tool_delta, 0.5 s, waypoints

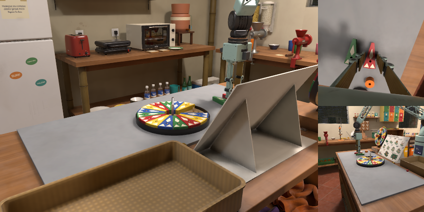R 363 379 1237, 0 100 0, 77 0 64, 49. Base. Camera 431, 0 34 94, 100 1 0

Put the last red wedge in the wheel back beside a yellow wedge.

R500500492500500500479 B500500500
